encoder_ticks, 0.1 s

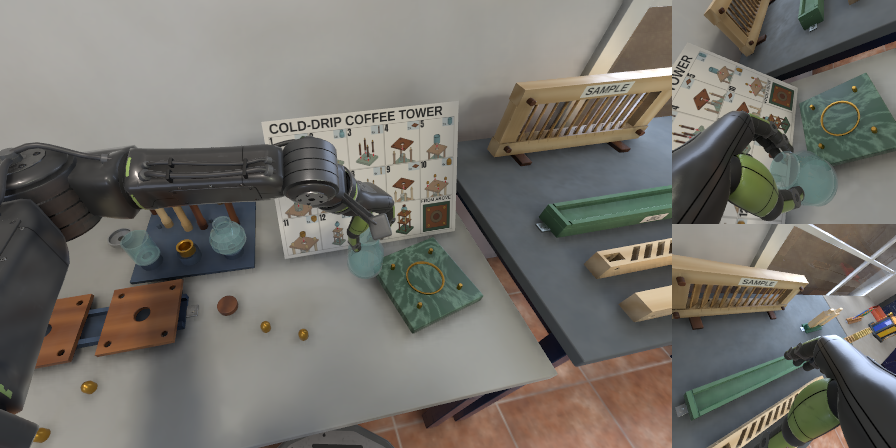R joints 92 64 -54 78 -127 101 -140, 522 -523 1091, -1 0 -100, 76 -64 0, 96, tips 15 -12 123, 21 106 124, 4 106 125, -13 107 122, -28 104 102. L joints 85 24 -89 108 61 -62 43, 446 -49 875, -1 1 -100, -67 74 1, 36, tips 15 -21 124, 24 -72 126, 6 -72 126, -10 -43 56, -22 -42 51. Torso joints 341. Base. Camera 101 -1 1307, 66 2 -75, 2 -100 0
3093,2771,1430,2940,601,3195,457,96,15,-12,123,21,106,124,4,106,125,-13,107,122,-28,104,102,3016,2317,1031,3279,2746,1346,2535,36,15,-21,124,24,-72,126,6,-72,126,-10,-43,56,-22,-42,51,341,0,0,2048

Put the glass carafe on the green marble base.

3099,2768,1431,2936,600,3200,453,96,15,-12,123,21,106,124,4,106,125,-13,107,122,-28,104,102,3020,2215,1028,3188,2767,1373,2485,22,16,-33,122,23,-66,124,6,-66,124,-10,-43,56,-21,-42,51,338,0,0,2048
